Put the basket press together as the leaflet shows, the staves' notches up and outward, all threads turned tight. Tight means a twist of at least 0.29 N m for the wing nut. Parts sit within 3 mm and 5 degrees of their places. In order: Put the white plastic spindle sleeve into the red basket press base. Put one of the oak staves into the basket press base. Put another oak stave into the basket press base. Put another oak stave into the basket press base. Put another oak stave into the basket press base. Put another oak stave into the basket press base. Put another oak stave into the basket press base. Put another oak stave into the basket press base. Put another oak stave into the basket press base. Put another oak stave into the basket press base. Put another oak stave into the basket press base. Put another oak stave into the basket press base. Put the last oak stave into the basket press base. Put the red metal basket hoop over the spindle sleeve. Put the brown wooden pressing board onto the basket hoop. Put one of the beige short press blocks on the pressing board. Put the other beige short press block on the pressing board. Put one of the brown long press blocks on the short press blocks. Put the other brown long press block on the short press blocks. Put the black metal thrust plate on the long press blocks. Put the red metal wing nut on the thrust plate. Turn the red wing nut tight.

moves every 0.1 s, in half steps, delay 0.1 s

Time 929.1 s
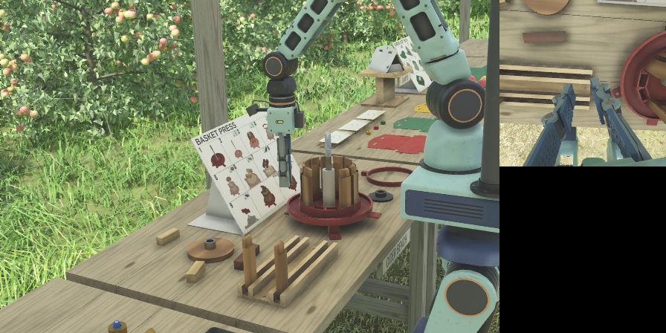C518 R513625610500600501513499599027e569494581

R450502386497426499500
R451502388498426501500
R448502387498426501500
R450502391498428501500e471518468
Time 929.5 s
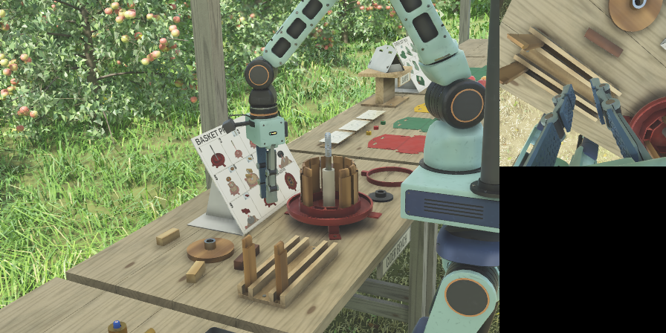C518 R502626585500600500457500590027e566496576

R453504396498432501500
R462510410500440500500
R476520443500462500500
R487526473498482501500
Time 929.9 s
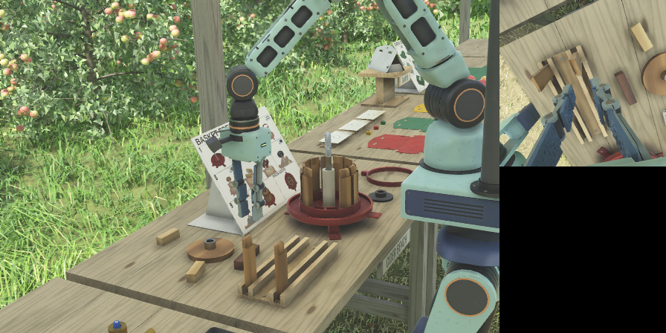C518 R492627563501600501418500557027e558500570

R495518494
hold
hold
hold
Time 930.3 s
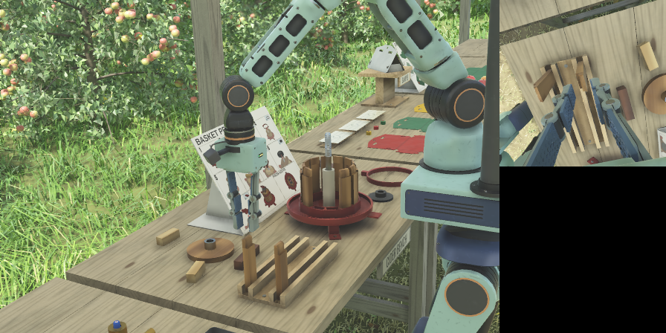C518 R490630559501600500414501550027e555503569

R500518500
R500536500
R500544500
R498540501499500503500
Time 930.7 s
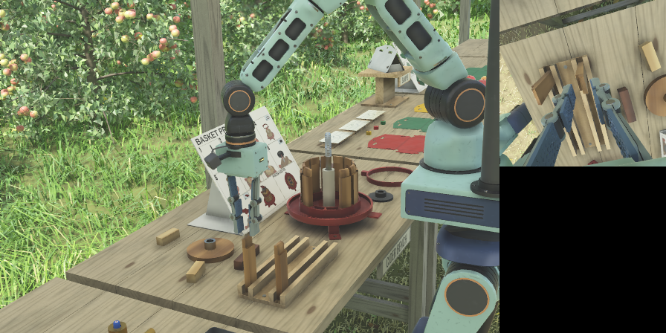C518 R490634559501600500414501551027e553504568

R501524502
hold
hold
R499500498500500500473
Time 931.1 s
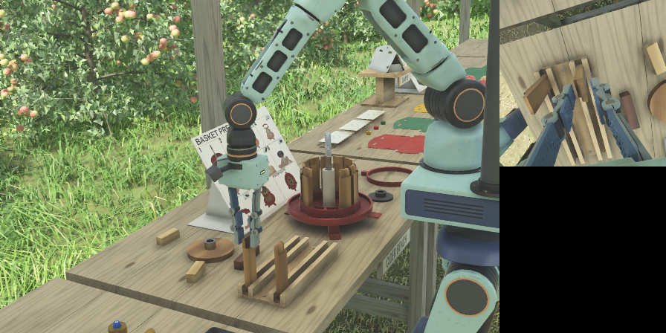C518 R490640560499600499414500551027e551506568

hold
R500500500
hold
hold
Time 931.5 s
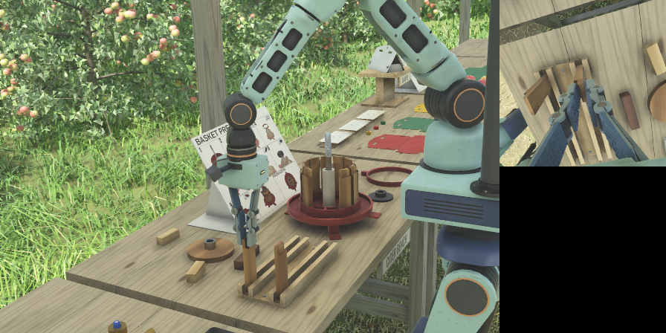C518 R490640559499600499414500551008e551506568

hold
hold
hold
R500482500
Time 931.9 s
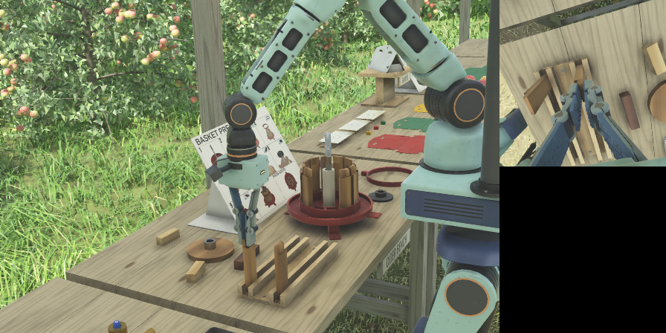C518 R490640560499600499414500551007e551506568

R501464502500502500500
R509454513500506500500
R522456531499512498500
R542466562499522498500
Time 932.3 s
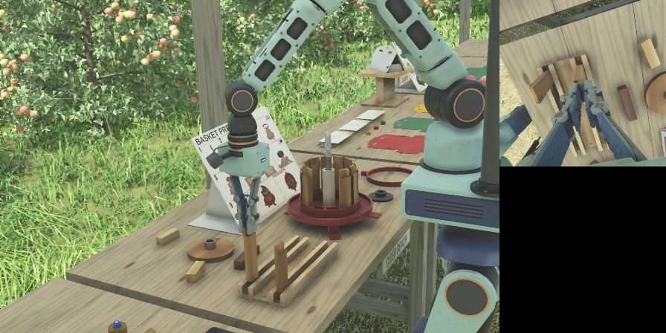C518 R491632561499600499415500553007e555503569

R559480587500530500500
R567486599500536500500
R569486604501538497500
R569488602501536497500
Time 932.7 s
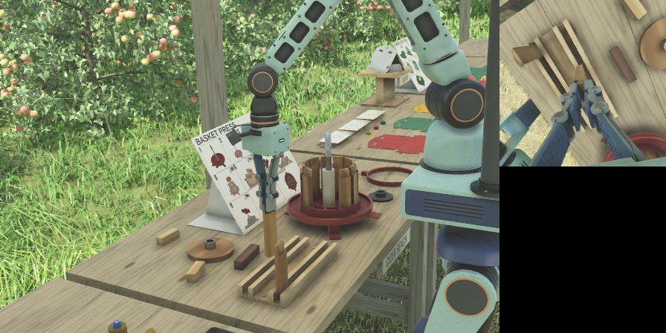C518 R504627580499600499430500572007e566496576

R569488604502538499500
R570486599502538499500
R570486599501536497500
R569488602501536497500
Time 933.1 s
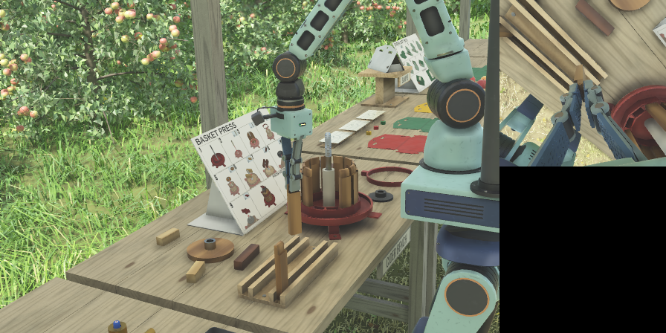C518 R520624603499600499454500589007e577491583

R569488604501538497500
R568486600501536497500
R568488600502536499500e518496513
R563492596502534499500
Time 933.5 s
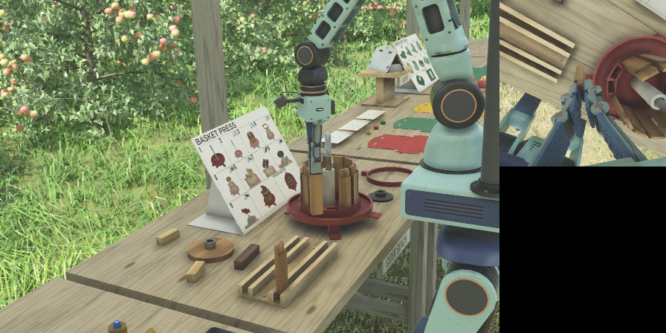C518 R535622625499600499481501598007e584489588

R557498583502530499500
R537512557501520497500
R516522528502510499500
R503516510
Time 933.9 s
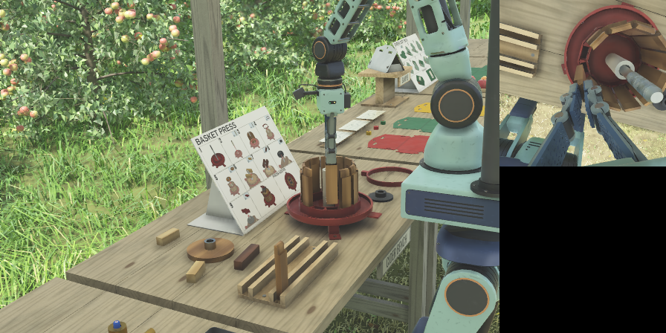C518 R546623641499600499500501600007e584489592

R500504500502500499500
hold
hold
R498506501
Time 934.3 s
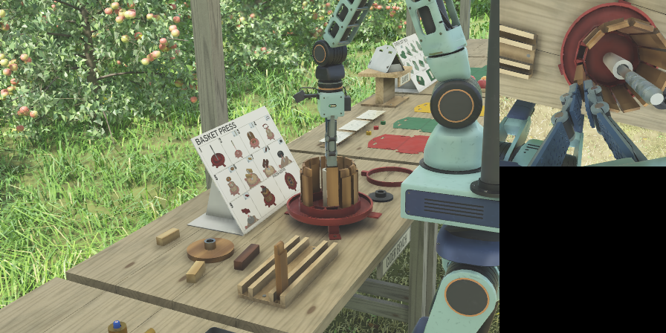C518 R546624641500600500501500600007e582490593

R497514499502500499500
R497518499
R499518498
R500520500
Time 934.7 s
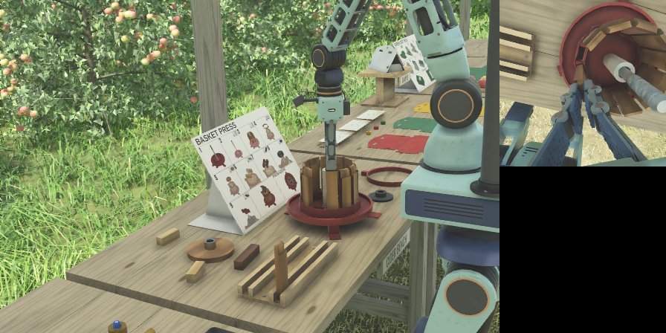C518 R546627641500600501501499600007e580490594

R501524502
R500524500
R500518500
R500508500
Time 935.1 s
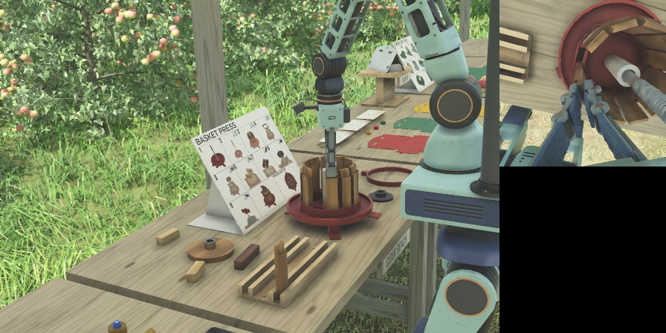C518 R546632641500600501501499600007e576492596

hold
hold
R500504500500500500517
hold
R500502500
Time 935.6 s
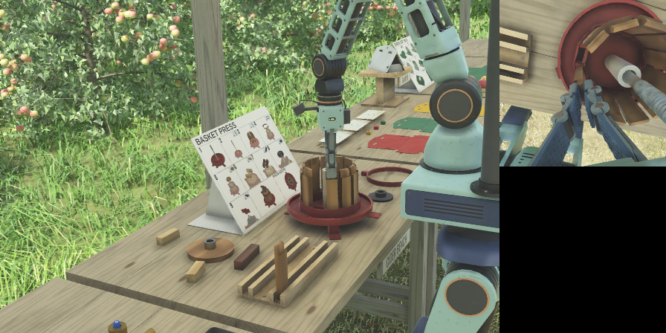C518 R546632641500600501501499600009e576492596

hold
hold
hold
hold
